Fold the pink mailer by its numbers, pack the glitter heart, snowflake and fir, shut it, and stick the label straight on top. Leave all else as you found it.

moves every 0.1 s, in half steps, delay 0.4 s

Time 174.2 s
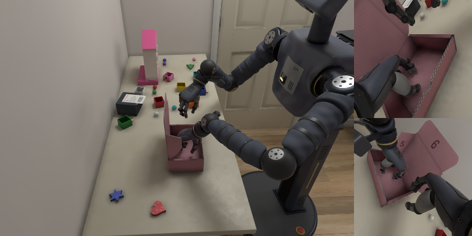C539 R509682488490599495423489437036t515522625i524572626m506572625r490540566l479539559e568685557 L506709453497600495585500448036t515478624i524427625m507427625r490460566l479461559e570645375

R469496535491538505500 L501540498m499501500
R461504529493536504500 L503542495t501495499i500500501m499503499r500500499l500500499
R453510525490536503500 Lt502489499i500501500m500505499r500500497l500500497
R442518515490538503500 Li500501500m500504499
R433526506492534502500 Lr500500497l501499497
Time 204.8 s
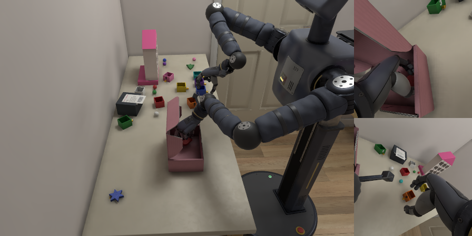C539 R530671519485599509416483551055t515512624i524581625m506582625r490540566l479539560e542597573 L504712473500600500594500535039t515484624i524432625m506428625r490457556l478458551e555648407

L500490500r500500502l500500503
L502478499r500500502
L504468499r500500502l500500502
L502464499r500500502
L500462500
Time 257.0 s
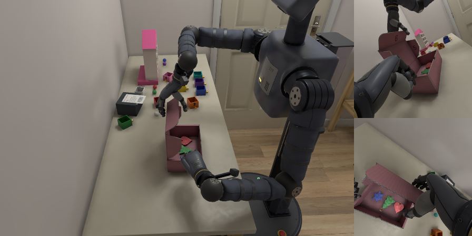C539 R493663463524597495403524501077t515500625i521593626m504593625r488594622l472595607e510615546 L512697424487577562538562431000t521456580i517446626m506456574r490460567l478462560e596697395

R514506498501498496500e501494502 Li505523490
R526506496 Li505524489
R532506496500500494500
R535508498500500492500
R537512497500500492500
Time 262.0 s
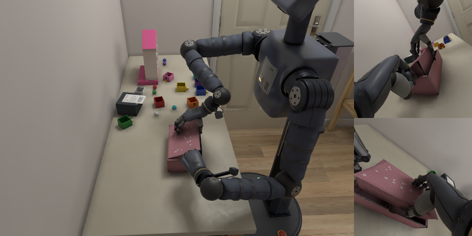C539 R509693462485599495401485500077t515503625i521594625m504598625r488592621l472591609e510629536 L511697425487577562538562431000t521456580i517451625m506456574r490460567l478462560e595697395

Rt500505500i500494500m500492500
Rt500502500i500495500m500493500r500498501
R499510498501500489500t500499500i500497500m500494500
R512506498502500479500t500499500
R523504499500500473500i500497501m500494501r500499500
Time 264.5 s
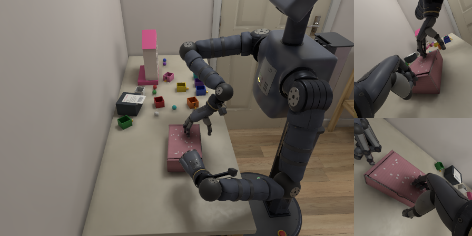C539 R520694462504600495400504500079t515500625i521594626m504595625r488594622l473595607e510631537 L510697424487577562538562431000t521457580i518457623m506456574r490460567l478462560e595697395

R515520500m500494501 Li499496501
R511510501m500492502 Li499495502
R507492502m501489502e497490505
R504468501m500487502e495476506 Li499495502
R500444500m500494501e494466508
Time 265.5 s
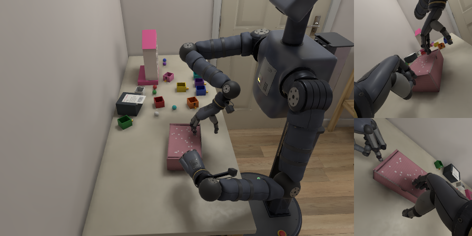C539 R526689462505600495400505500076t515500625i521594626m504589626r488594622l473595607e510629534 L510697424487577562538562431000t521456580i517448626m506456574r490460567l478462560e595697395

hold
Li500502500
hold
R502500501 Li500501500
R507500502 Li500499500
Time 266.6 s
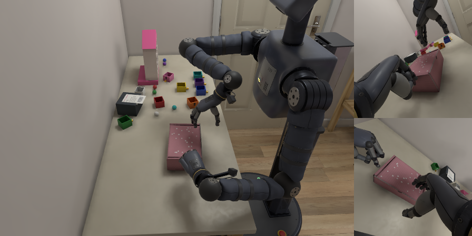C539 R527681463505600495400505500078t515500625i521594626m504593626r488594622l473595607e509625534 L510697424487577562538562431000t521456580i518455624m506456574r490460567l478462560e595697395

R468494539500502506500t500510500i500489500m500488500r500489500l500489502e501462544
R450492561502504512500t500510500i500489500m500488500r500489500l500489501e502446568
R439492573501506518500t500510500i500489500m500488500r500488500l500488500e508454575 Li500498501
R435496576502506520500t500509500i500488500m500488500r500488500l500488500 Li500498501
R431496577504506522500t500509500i500488500m500488500r500488500l500490500
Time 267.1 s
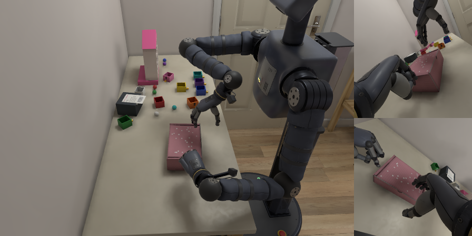C539 R527680464505600495400505500075t515502625i521592626m504591626r488592622l473592608e509625536 L510697424487577562538562431000t521456580i518453624m506456574r490460567l478462560e595697395

R430498578505506524500t500510500i500494500m500494500r500495500l500495500
R429498576503506524500t500500499m500499499r500496500l500498500e527488575
R447500558503506518500t501511497i500491498m500496498
R475500528503504510500t500504500i500497500m500499500
Rt501511499i500495499m500498500
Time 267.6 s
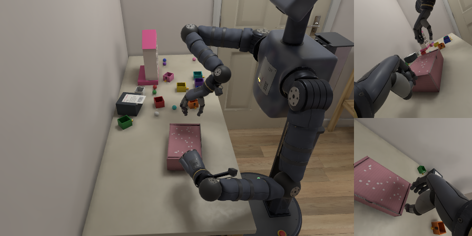C539 R510679483489599497401489505039t515518625i521572626m504571626r488572622l473572609e512615556 L510697424487577562538562431000t521456580i518453624m506456574r490460567l478462560e595697395

R499500498t502523493i499489496m500494498
Rt499498500i500502500m500501500
R500500500t499491502e501520510
Rm500504502e508558519 Le502502499
Re511582524
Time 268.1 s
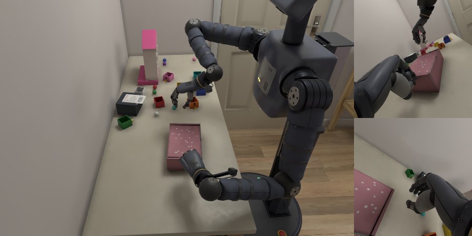C539 R499679495476597501403476508023t516528624i521565625m504567625r488568622l472570609e517614568 L510697424487577562538562431000t521456580i518453624m506456574r490460567l478462560e595697395

Re517590520
Re521594515
Re524592511
Re528590504
Re530584501
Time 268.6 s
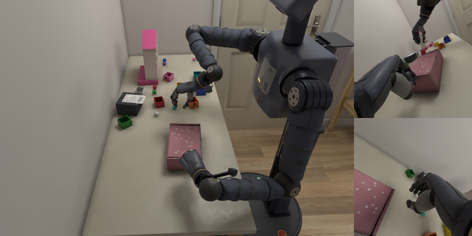C539 R499678495476597501403476508025t515527624i521567625m504568626r488568622l472570609e518624570 L510697424487577562538562431000t521456580i518453624m506456574r490460567l478462560e595697395

Re532582496
Re536584489
Re541584483
Re544580478
Re546578472
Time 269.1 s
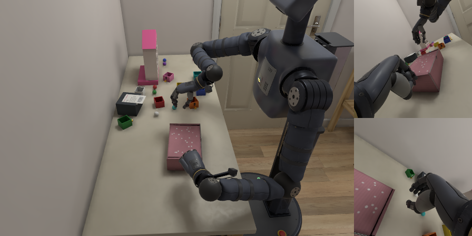C539 R499679495477597501403477508025t515527624i521567625m504568626r488568622l472570609e525648572 L510697424487577562538562431000t521456580i518453624m506456574r490460567l478462560e595697395

Re548576467
Re553574461
Re558570455
Re560566450
Re562562444
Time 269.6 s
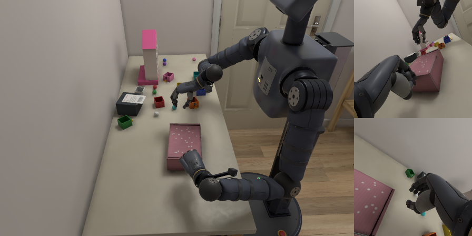C539 R499679495477597501403477508025t515527624i521567625m504568626r488568622l472570609e536670567 L510697424487577562538562431000t521456580i518453624m506456574r490460567l478462560e595697395

Re564556437
Re566550430
Re569544425
Re570536420
Re548522444
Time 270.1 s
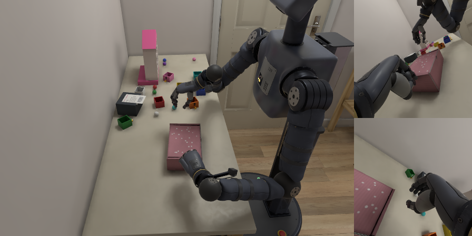C539 R499679495477597501403477508025t515527624i521567625m504568626r488568622l472570609e551688554 L510697424487577562538562431000t521456580i518453624m506456574r490460567l478462560e595697395

hold
hold
R494500506499500502500
R470500532501502510500
R445500560503504518500e498494570
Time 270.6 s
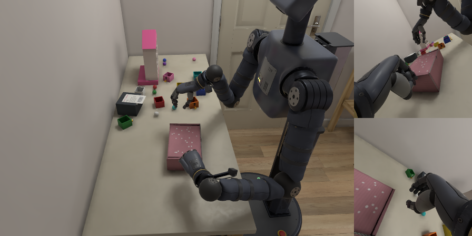C539 R499679495476597501403477508025t515527624i521567625m504568626r488568622l472570609e567698534 L511697424487577562538562431000t521456580i518453624m506456574r490460567l478462560e595697395

R431500575503506522500e500492584
R428500578501508525500e508492575
R430502578503508524500
R431500575505506524500
R432500573503506522500
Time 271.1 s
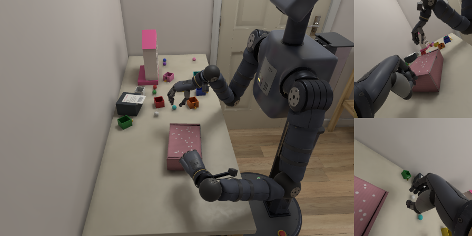C539 R493679501470595502405470509025t515527624i521567625m504568626r488568622l472570609e567697541 L511697424487577562538562431000t521456580i518453624m506456574r490460567l478462560e595697395

R434502570502506520500
R439504562503504516500
R451502552502502512500
R472498531
hold
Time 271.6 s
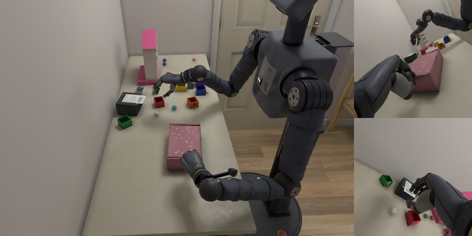C539 R473678522451587508414450513025t515527624i521567625m504568626r488568622l472570609e570695558 L510697424487577562538562431000t521456580i518453624m506456574r490460567l478462560e595697395

hold
hold
hold
R499526498502502512500e529508500
R498550499503502524500
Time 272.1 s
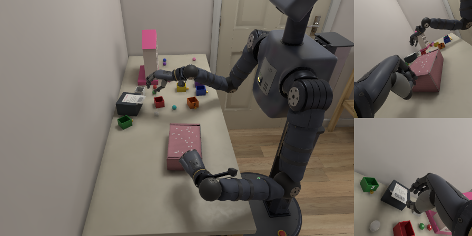C539 R463678534444582509419443514025t515527624i521567625m504568626r488568622l472570609e569692564 L510697424487577562538562431000t521456580i518453624m506456574r490460567l478462560e595697395

R498560499505500530500
R496556499504500528500
R487552500506500525500
R481546499505498524500
R473534502503498518500
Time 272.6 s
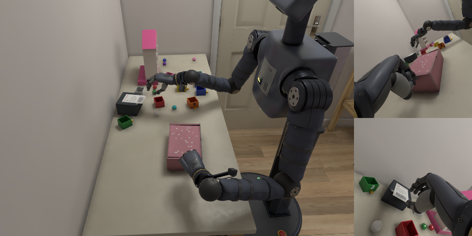C539 R462683534437577511424436514025t515527624i521567625m504568626r488568622l472570609e575694563 L510697424487577562538562431000t521456580i518453624m506456574r490460567l478462560e595697395

R468522504501500510500i500501500m500499499r500499500l500498500
R466510504t500504499i500499499m500498499
R468504505501500502500t500502500i500498500m500496500r500496500l500497500
R470500505i500500501m500500501l500497500
R474498504t500505499i500498500m500499500
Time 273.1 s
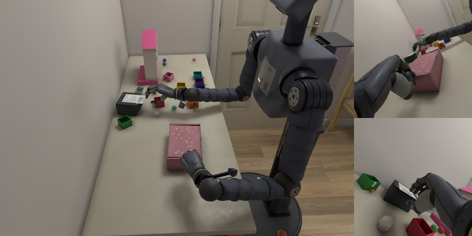C539 R458696534422561513440421510025t515527624i521567625m504568626r488568622l472570609e585699551 L510697424487577562538562431000t521456580i518453624m506456574r490460567l478462560e595697395

R486498502t500501501i500498500m500498500
Rt500501500
Rt500506498i500496499m500497499
Rt500504500i500496500m500495500r500495500l500495500
Rt500501501m500495500
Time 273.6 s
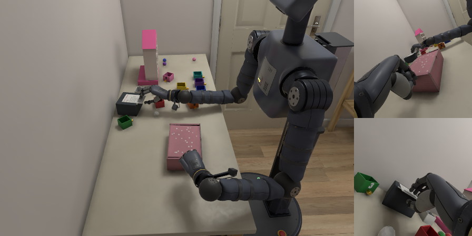C539 R449697535420559514442419510021t515530624i521566625m504566626r488564622l472566609e579699548 L510697424487577562538562431000t521456580i518453624m506456574r490460567l478462560e595697395

Rt500499502i500497501m500496501r500494500l500495500
Rt500502501i500496500m500495500r500494500l500495500
Rt500504500i500495500m500495500r500494500l500495500
Rt500506500i500495500m500499500r500494500l500494500
Rt500506500i500495500m500500499
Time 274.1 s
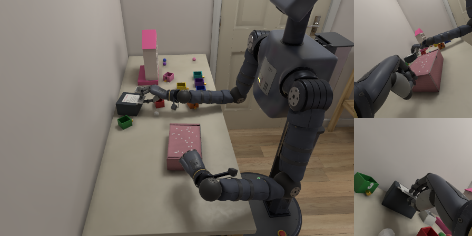C539 R449697535420559514442419510010t515534624i521561625m504559625r488560622l472562609e578699548 L510697424487577562538562431000t521456580i518453624m506456574r490460567l478462560e595697395

Rt500501500i500496500r500499499
Rt500507498i500497499m500496499r500497499l501497500
Rt501512495i499495497m500495498r500497498
Rt502516493i499493496m500494498
Rt502515494
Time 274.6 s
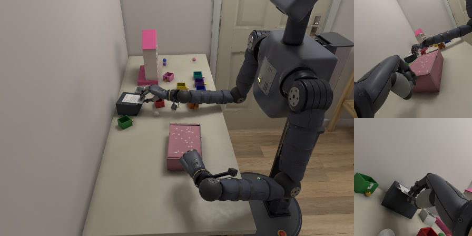C539 R449697535420559514442419510004t515537625i521555626m504557626r488553623l472554609e578699548 L510697424487577562538562431000t521456580i518453624m506456574r490460567l478462560e595697395

Rt502513496
Rt501511496
hold
hold
R501492502e495496518 L493470511490498503500
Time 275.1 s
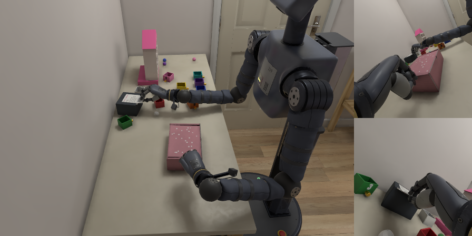C539 R449696535420558514442419510000t515540624i521554625m504556625r487553622l473551609e578699548 L511697424487577562538562431000t521456580i518453624m506456574r490460567l478462560e595697395

R502476501 L487442521481498506500
R508460500 L483434528474498510500
R514452498 L483444528474498510500
R514448498 L489468518483498507500
R514446498 L495490506
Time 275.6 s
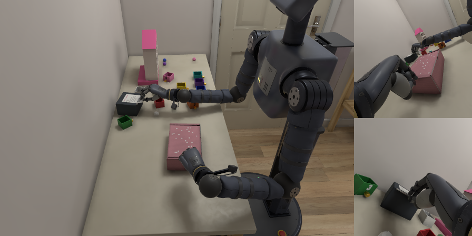C539 R449695535420559514442419510000t515541623i521554625m504554625r487552622l473551609e578699549 L509693425485580558538559429000t521456580i518453624m506456574r490460567l478462560e595697395

R518442497
R524440495
R536440493e499492525
R545446490500498500500e506492527
R546464472500486500500
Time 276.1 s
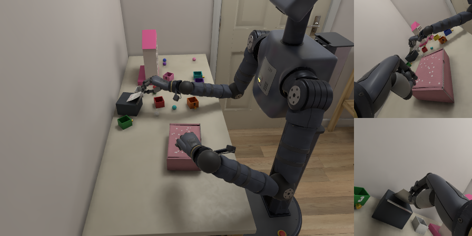C539 R452682535420559514442419510000t515542623i521554625m504553625r488550621l473551609e576697556 L506684430480587545535550421000t521456580i518453624m506456574r490460567l478462560e588695392

R540482452500474500500
R536492445500466500500
R534496446500464500500i500493498m501496498
R533498450500462500500
R532498453500462500500
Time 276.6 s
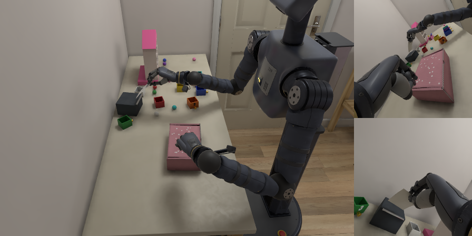C539 R462669529420559508441419506000t515542623i521554625m504553625r488550621l473551609e577695562 L506684430480587546535550421000t521456580i518453624m506456574r490460567l478462560e588695392

R530498453500462500500
R527500456498466501500
R517500472498478501500
hold
hold
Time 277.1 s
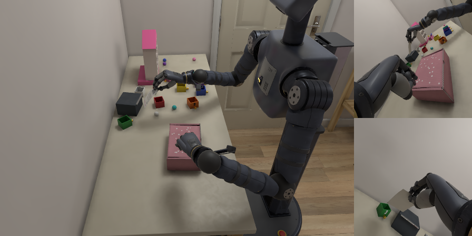C539 R471668514421559482443419486000t515542623i521553625m505553625r488550621l473551609e579689575 L506684430480587546535550421000t521456580i518453624m506456574r490460567l478462560e588695392

hold
hold
hold
R500498500
hold
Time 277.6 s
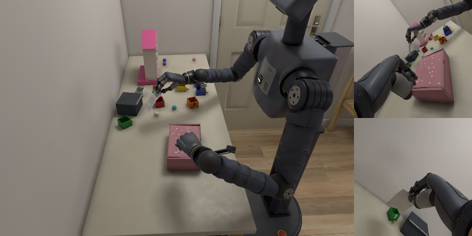C539 R474668509424559471445419479000t515542623i521553625m505553625r488550621l473551609e579685582 L506684430480587546535550421000t521456580i518453624m506456574r490460567l478462560e589695392

Rt500508497m500495497
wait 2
Re501502498
Re510518478
Re520534456
Re524538447
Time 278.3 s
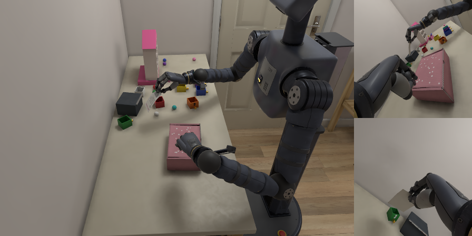C539 R474668509424559471445419479000t515542623i521553625m505553624r488550621l473551609e578685582 L506684430480587546535550421000t521456580i518453624m506456574r490460567l478462560e588695392

Re522534443
Re522532441
Re521530437
Re518528434
Re517524432
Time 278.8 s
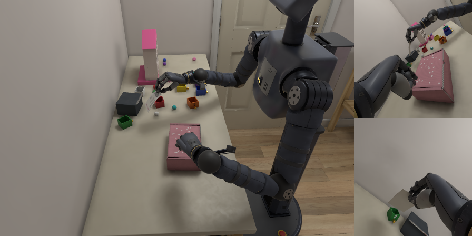C539 R474668509424559471445419479000t515542623i521553625m504553624r488550621l473551609e582690574 L506684430480587546535550421000t521456580i518453624m506456574r490460567l478462560e588695392

Re515520431
Re510512451
hold
hold
R501500498500498500500
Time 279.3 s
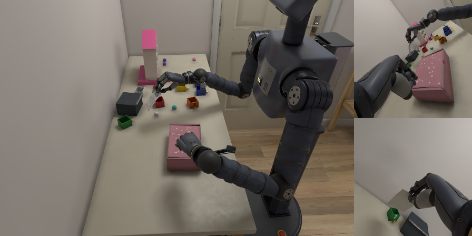C539 R474668509424559471445419479000t515542623i521553625m504553624r488550621l473551609e587698558 L506684430480587546535550421000t521456580i518453624m506456574r490460567l478462560e588695392

R513498479500484500500
R524498461500470500500
R528500454500464500500
R528500454500462500500e467462585
R528500454500462500500
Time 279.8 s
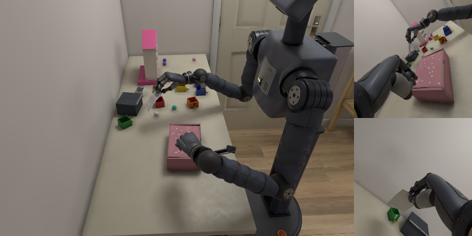C539 R474668508425559470445419478000t515542623i521553625m504553624r488550621l473551609e588699552 L506684430480587546535550421000t521456580i518453624m506456574r490460567l478462560e588695392

R527500452500462500500
R529502450500462500500
R527502452499462498500t501508498i499493497
R524502461499468498500
R518500469500474500500
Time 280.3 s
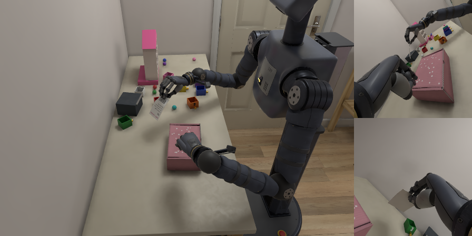C539 R482668495439559447456419461000t515542623i521553625m504553624r488550621l473551609e581691572 L506684430480587546535550421000t521456580i518453624m506456574r490460567l478462560e589695392

R518500469500478500500e445436531
R515502468500476500500e463474503
R523502458500470500500e481522470
R529500450500464500500
R530502447499462498500
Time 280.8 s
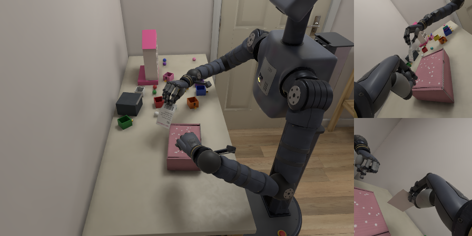C539 R489668483457559432469419450000t515542624i521553625m504552624r488550621l473551609e565672591 L506684430480587546535550421000t521456580i518453624m506456574r490460567l478462560e589695392

R529502445498462501500
R532504440498462501500
R532508440500466500500
R531514443502474499500
R526514455500482500500
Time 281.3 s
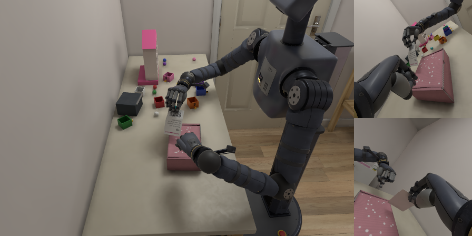C539 R496669471479559422484419443000t515542624i521553625m504552624r488550621l473551609e558675583 L506684430480587546535550421000t521456580i518453624m506456574r490460567l478462560e588695392

R514508477
Re496496501
R501500502
hold
hold
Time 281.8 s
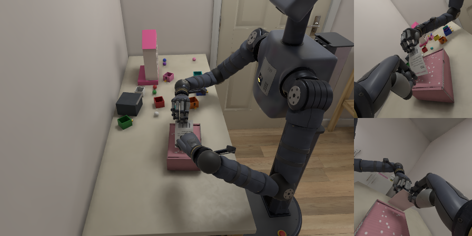C539 R504672456499559419499419441000t515542624i521553625m504552624r488550621l473551609e551681569 L506684429480587546535550421000t521456580i518453624m506456574r490460567l478462560e588695392

R499514502500502500500
R500528506500504500500
R500534508500504500500
R499532511500504500500
R500530515
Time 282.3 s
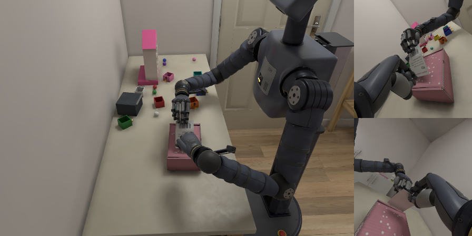C539 R504672456498559419499419441000t515542624i521553625m504552624r488550621l473551609e550681569 L506684430480587546535550421000t521456580i518453624m506456574r490460567l478462560e589695392

R499528519498500501500
R501526523496500499500
R501524523494500500500
R500526521494500500500
R501526518 L500502506500502500500
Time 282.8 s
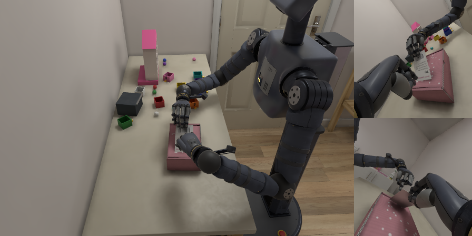C539 R504681460496559419497419441000t515542624i521553625m504552624r488550621l473551609e556684569 L506684430480587546535550421000t521456580i518453624m506456574r490460567l478462560e589695392

R501528516496500501500 L492516536507512502500
R501528516496500501500 L485534567512522505500
R500530515 L483548576512524505500
R500526513 L486552563510520505500e486512542
R502516506 L492540536507510502500
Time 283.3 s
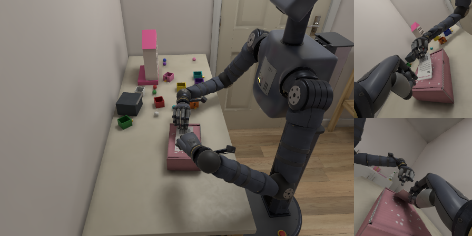C539 R504687465496555416497416445000t515542624i521553625m504552624r488550621l473551609e563687569 L506685431480586546534550421000t521456580i518453624m506456574r490460567l478462560e588695392

R501506502 L499526511
R500500500500500500500 L502516499
L501510498
L500512500500500500500i500501500
Rt501508497i500495498m500497499 L498512501
